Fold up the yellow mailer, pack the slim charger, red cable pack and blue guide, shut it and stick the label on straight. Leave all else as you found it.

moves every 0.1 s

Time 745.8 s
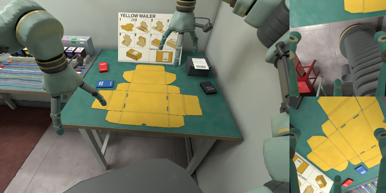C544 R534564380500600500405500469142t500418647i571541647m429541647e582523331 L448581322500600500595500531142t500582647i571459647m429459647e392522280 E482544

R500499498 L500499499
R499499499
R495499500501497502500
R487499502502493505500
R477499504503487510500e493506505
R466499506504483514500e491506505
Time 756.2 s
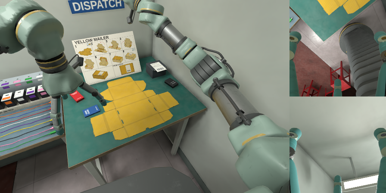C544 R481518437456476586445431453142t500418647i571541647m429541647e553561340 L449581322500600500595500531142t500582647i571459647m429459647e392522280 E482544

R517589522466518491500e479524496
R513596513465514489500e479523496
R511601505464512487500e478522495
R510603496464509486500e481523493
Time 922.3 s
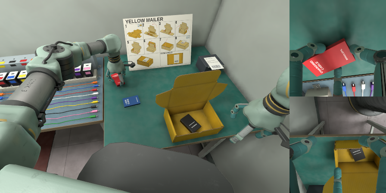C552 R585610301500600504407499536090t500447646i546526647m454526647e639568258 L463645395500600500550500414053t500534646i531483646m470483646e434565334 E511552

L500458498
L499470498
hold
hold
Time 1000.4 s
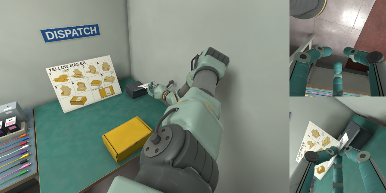C537 R510620438444516581509599487000t500492647i506504646m495503647e558547361 L397615193497600501483501401028t500522646i519489647m481489647e407552122 E430537

hold
hold
hold
R485498480500495501500 L498499509500487500500
R469497462500490500500 L495500519500474499500
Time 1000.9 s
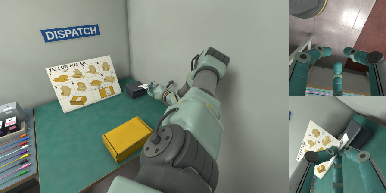C537 R509619437443516581509599487000t500492647i506504646m495503647e558547361 L397615193497600501485501401028t500522646i519489647m481489647e407552123 E430537

R455497446500485500500 L492500528500463499500
R450496440501484500500 L491500531501459499500
R448496438501483500500 L491500532501458500500
R448496437500483501500 L492500532501458500500
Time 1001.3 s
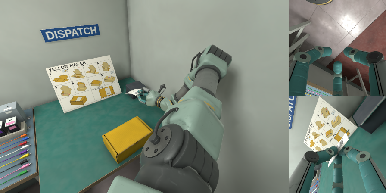C537 R494619420431516571511599489000t500492647i506504646m495503647e559546360 L394616203498600500526501403028t500522646i519489647m481489647e401549133 E430537

R448496437500482501500 L492500532500458499500
R448496437500482501500 L492500532501457499500
R448496438500482500500 L491500532501457499500
R448496438500483500500 L491500532501457499500
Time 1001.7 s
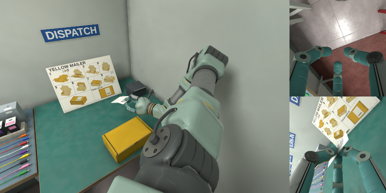C537 R476618397418516555513599491000t500492647i506504646m495503647e557546361 L391616214499600500571501429028t500522646i519489647m481489647e396546144 E430537

R448496438500483500500 L491500532501457499500
R448496438500483500500 L492500531500459499500
R448495438500482500500 L493500526500465500500
R448496438500482500500 L495500520500473500500
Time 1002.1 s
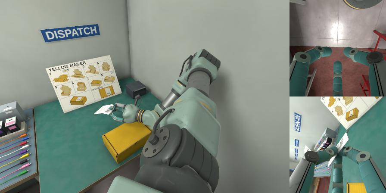C537 R459618378409516539515599493000t500492647i506504646m495503647e553550364 L389616224500600499594500465028t500522646i519489647m481489647e393542155 E430537

R448496438500483500500 L497500512501483500500
R448496438500483501500 L499499505
R448496438500483501500
R448496438500483501500
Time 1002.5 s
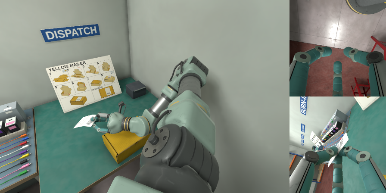C537 R442617358404516522515599496000t500492647i506504646m495503647e546558367 L388617226500600500597500475028t500522646i519489647m481489647e392541158 E430537

R448496438500483500500
R448496438500483500500
R447495438500482500500e456530506
R447496438500482500500e450530504
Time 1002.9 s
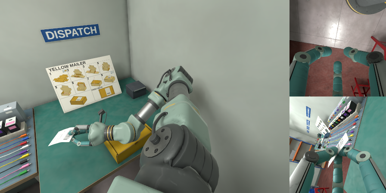C537 R426616339401516504515599499000t500492647i506504646m495503647e535568369 L388616226500600500597500475028t500522646i519489647m481489647e392541158 E430537

R447495438501483500500e445527503
R447496438501483500500e441525500
R448496438501483500500e438523497
R448496438500483500500e435519494
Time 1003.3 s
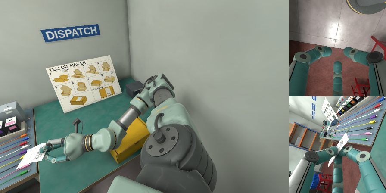C537 R409616319402516486515599502000t500492647i506504646m495503647e518576369 L388617226500600500597500475028t500522646i519489647m481489647e392541158 E430537

R448496438500483500500
R447496438500483500500
R447496438500483500500
R448496440500483500500
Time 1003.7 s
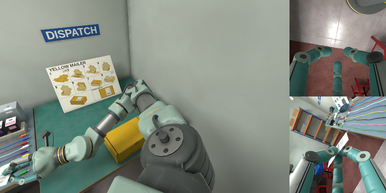C537 R392615300406515468515599505000t500492647i506504646m495503647e497581366 L388617226500600500597500475028t500522646i519489647m481489647e392541158 E430537

R456496448500486500500
R466497459500489500500
R480497474
hold
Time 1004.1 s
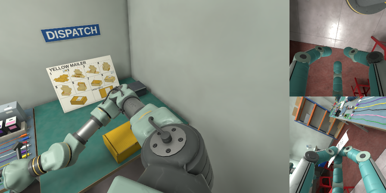C537 R382615287411515458514599506000t500492647i506504646m495503647e482583360 L389617226500600500597500475028t500522646i519489647m481489647e393541158 E430537

hold
hold
hold
hold
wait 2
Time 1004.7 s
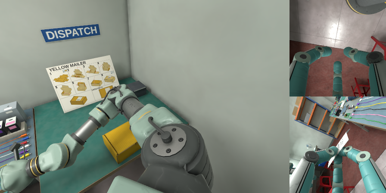C537 R382614287411515457514599506000t500492647i506504646m495503647e481583359 L388617226500600500597500475028t500522646i519489647m481489647e393541158 E430537

B500500498
B501501493
B501502485
B502503477
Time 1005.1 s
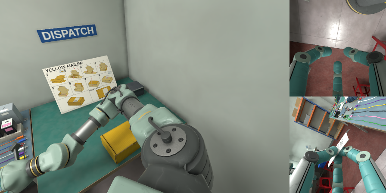C537 R382614287411515458514599506000t500492647i506504646m495503647e480583359 L388617226500600500597500475028t500522646i519489647m481489647e393541157 E430537

R500499499 B503504469
B504505461
B504506453
B505507447
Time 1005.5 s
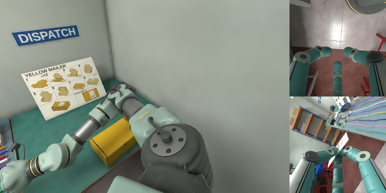C537 R381614287411515458514599506000t500492647i506504646m495503647e478583359 L388617226500600500597500475028t500522646i519489647m481489647e394541156 E430537

B506508441
B506508435
B506509429
B507509424
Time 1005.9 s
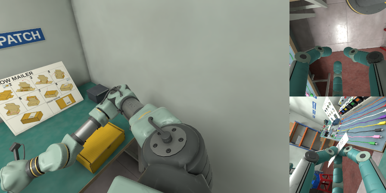C537 R381614287411515458514599506000t500492647i506504646m495503647e478583359 L388617226500600500597500475028t500522646i519489647m481489647e395541155 E430537

B508510420
B508510417
B508511414
B509511412
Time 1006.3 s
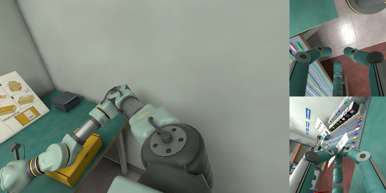C537 R381614287411515457514599506000t500492647i506504646m495503647e477583359 L388617226500600500597500475028t500522646i519489647m481489647e395541155 E430537

B509511411
B509511412
B508511412
B508511413
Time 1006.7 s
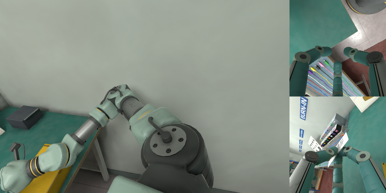C537 R382615287411515457514599506000t500492647i506504646m495503647e477583359 L389617226500600500597500475028t500522646i519489647m481489647e395541155 E430537

B508510415
B508510418
B508510422
B507510426
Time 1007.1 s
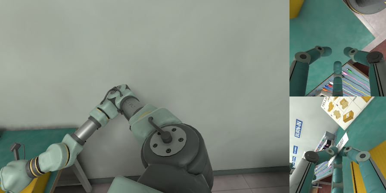C537 R381614287411515457514599506000t500492647i506504646m495503647e478583359 L388617226500600500597500475028t500522646i519489647m481489647e395541155 E430537

B506509431
B506508436
B506507442
B505506449
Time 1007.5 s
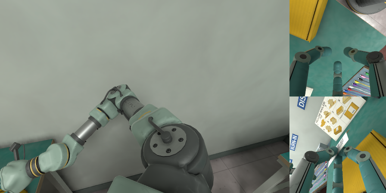C537 R382614287411515457514599506000t500492647i506504646m495503647e478583359 L389617226500600500597500475028t500522646i519489647m481489647e394541156 E430537

B504506456
B503505464
B502504471
B501502480
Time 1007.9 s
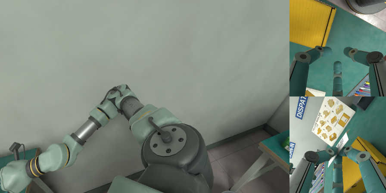C537 R382614287411515457514599506000t500492647i506504646m495503647e480583359 L389617226500600500597500475028t500522646i519489647m481489647e393541157 E430537

B501501488
hold
hold
hold
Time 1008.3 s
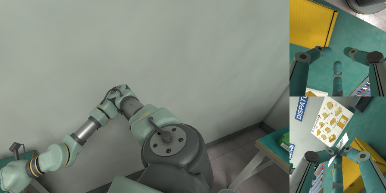C537 R381614287411515457514599506000t500492647i506504646m495503647e481583359 L388617226500600500597500475028t500522646i519489647m481489647e393541158 E430537

hold
hold
E504500
E519503
E546508
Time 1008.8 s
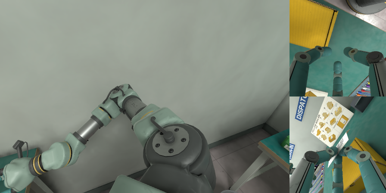C537 R384614291409515461514599506000t500492647i506504646m495503647e485583360 L388616230500600500596500472028t500522646i519489647m481489647e390541162 E432537

E579514
E612519
E638524
E655527
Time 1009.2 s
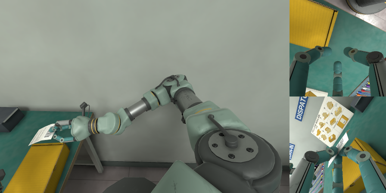C541 R423613337401515504515599499000t500492647i506504646m495503647e545581355 L401615281500600500574500433028t500522646i519489647m481489647e372539218 E458541

Ri488493492m513491490 E661528
Ri489493492 E657527
E642524
Ri490493492m512491491 E617520
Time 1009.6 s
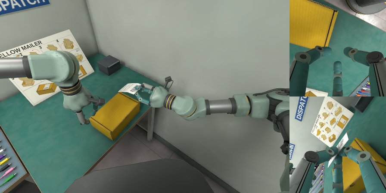C548 R503610364423515562512599490000t500492647i506504645m495503646e612579306 L452612332500600500519500402028t500522646i519489647m481489647e392537299 E494548

Rt500512493 E584514
hold
Ri491493493m511491491
hold
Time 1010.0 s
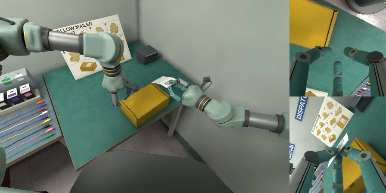C550 R533610361439515578509599488000t500492647i506504645m495503646e626578281 L475612341500600500497500400028t500522646i519489647m481489647e410536322 E507550

Rm510491491
Ri492493493
Rt500511494
Rm509491492
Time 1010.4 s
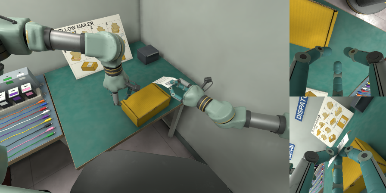C550 R533610361439515578509599488000t500493647i506504644m495504645e626578280 L476612341500600500497500400028t500522646i519489647m481489647e410536323 E507550

R497500500m510491492 L498500500
R491504504500499500500i491493494m511491492 L491504503500499500500
R484508507i490493494 L485508506
R479511510500498500500m512491493 L479511509500498500500
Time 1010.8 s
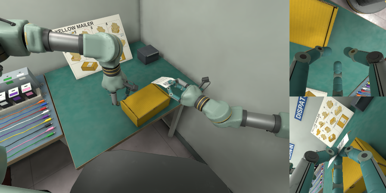C550 R531611362439515578509599488000t500493647i506504644m495504645e624579282 L474613342500600500497500400028t500522646i519489647m481489647e408537322 E507550

R478511510t500511494i489492494m512491492 L479512509
R483509509m513491492 L483509507
R489506505t500512494 L489506504
R494502502500499500500i489492493 L495502502
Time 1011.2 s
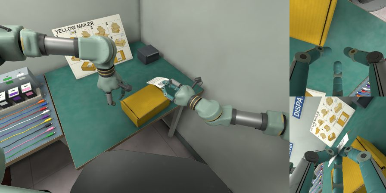C550 R526614365438515577510599488000t500492647i506504645m495504646e620582285 L468616345500600500498500400028t500522646i519489647m481489647e405540320 E507550

Ri488492493 L498500500
Rm514491491
hold
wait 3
R500498498
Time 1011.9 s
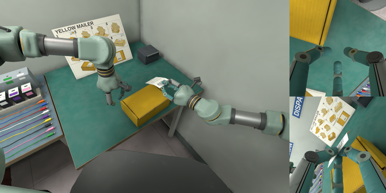C550 R525615366437516576510599488000t500492647i506504646m495504646e619583286 L468617345500600500498500400028t500522646i519489647m481489647e404540320 E507550

R501498498
hold
hold
hold
R486504487
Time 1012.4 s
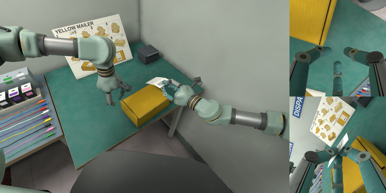C550 R525615366437515576510599488000t500492647i506504646m495504646e619583286 L468617345500600500498500400028t500522646i519489647m481489647e404540320 E507550

R472508476
R464513469
R467514472
R478516480
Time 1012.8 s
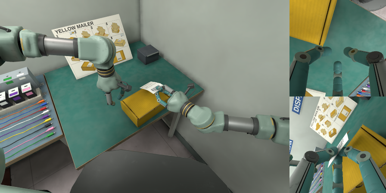C550 R517618358437516576510599488000t500492647i506504646m495504646e615587287 L468617345500600500498500400028t500522646i519489647m481489647e404540320 E507550

R488517489
R495518494
R499516497500500499500
R501513497
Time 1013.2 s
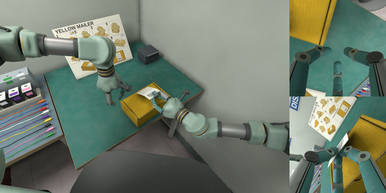C550 R514624356437516576510599488000t500492647i506504646m495504646e613592286 L468617345500600500498500400028t500522646i519489647m481489647e404540320 E507550

R502510497499500499500
R502509496498500499500
R503509497497500498500
R503508497497500497500
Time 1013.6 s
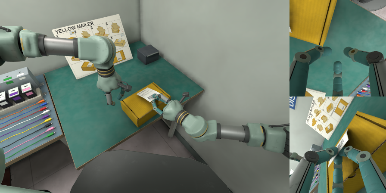C550 R514627355437518576511598486000t500492647i506504646m495504646e613593285 L468617345500600500498500400028t500522646i519489647m481489647e404540320 E507550

R503508497497500497500
R502507497497500497500
R501506496497500498500
R501503497498500498500
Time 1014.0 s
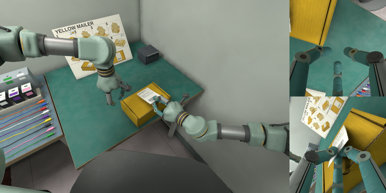C550 R515630354438522575514598483000t500492647i506504646m495504646e613592286 L468617345500600500498500400028t500522646i519489647m481489647e404540320 E507550

R501501497
R502500497499500499500
hold
hold
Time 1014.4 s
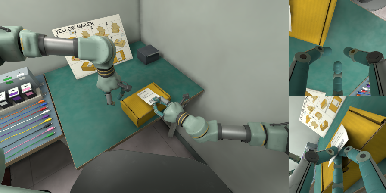C550 R516631354438524575515597481000t500492647i506504646m495504646e613592286 L468617345500600500498500400028t500522646i519489647m481489647e404540320 E507550

R500498499
hold
hold
R499498500
R498498501
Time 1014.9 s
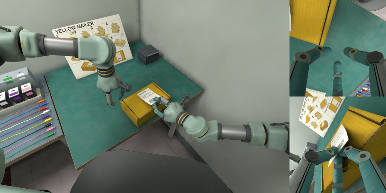C550 R515631354438524575515597481000t500492647i506504646m495504646e613591286 L468617345500600500498500400028t500522646i519489647m481489647e404540320 E507550

R498498502
R498499502
R499499502
hold
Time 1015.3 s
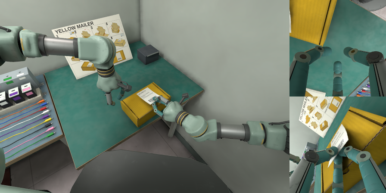C550 R515631355438524575515597481000t500492647i506504646m495504646e613591287 L468617345500600500498500400028t500522646i519489647m481489647e404540320 E507550

hold
hold
L527503518500492500500
L553507537499484499500
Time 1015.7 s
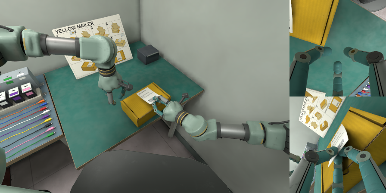C550 R515631355438524575516597481000t500492647i506504646m495504646e613591287 L471617348500600500502500400028t500522646i519489647m481489647e406540321 E507550

L572511550498477499500
L575512552497475499500
L567513545497474499500
L556513537498474498500
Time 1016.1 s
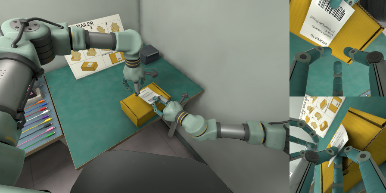C550 R515631355438524575515597481000t500492647i506504646m495504646e612591287 L493621363501600496528496404028t500522646i519489647m481489647e430543330 E507550

L541514527498474498500
L527515519498475498500
L515516511499482499500
L507518505
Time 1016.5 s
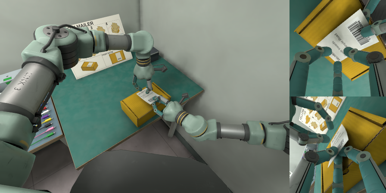C550 R515631355438524575515597481000t500492647i506504646m495504646e612591287 L502627370504600494550493414028t500522646i519489647m481489647e444548332 E507550

L502516501
L500514499
L499511498
L499508498
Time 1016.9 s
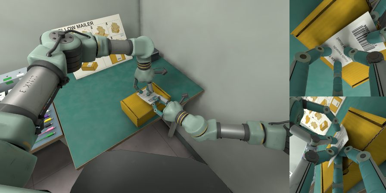C550 R515631355438524575515597481000t500492647i506504646m495504646e612591287 L503631370504600495552493415028t500522646i519489647m481489647e446551332 E507550

L499507499
L499506499
L499506499
R499498499 Lt500501501
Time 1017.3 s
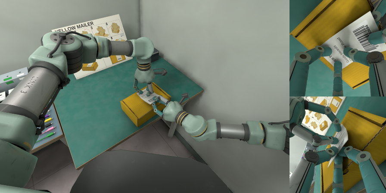C550 R515631355438524575515597481000t500492647i506504646m495504647e612591287 L503632371505600495552493415027t500521646i519489646m481490646e446552333 E507550

hold
hold
hold
L499506498m500498501
L499506498499500501500
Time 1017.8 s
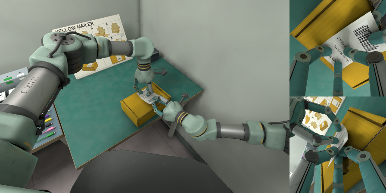C550 R515631355438524575516597481000t500492647i506504646m495504647e612591288 L503632371505600495552493415027t500521646i519490646m481490646e446552333 E507550

L499507498499500502500t500502501
hold
L499507498499500502500i500499501
Lm500497502
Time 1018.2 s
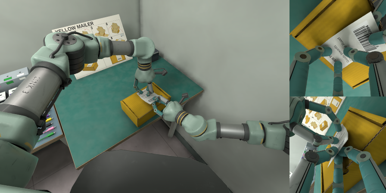C550 R515631355438524575516597481000t500492647i506505646m495504647e612591288 L503632371503600494552493415027t500521646i519490646m481490646e447553333 E507550

L499507498t500502502i500498501
hold
Lt500503502i501498501
hold
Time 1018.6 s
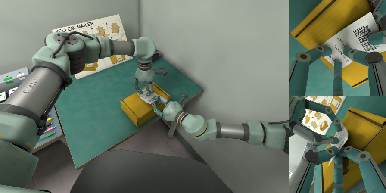C550 R515631355438524575516597481000t500492647i506505646m495505647e612591288 L503632371503600494552493415027t500521647i519489646m481490647e448553333 E507550

Rt500496500i488492492 Lm499496501
hold
Rt500496500 Lt500504501
Rt500496499
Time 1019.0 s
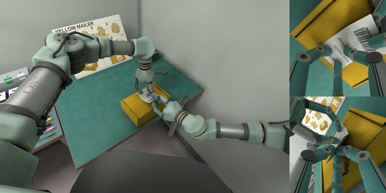C550 R515631355438524575516597481001t500485648i506501645m495501646e612591288 L503632371503600494552493415027t500521647i519490646m481490647e448553333 E507550

Rt500496499
Rt500496499 Li501497501m499495501
Rt500496499 Lt500504501
Rt500496499
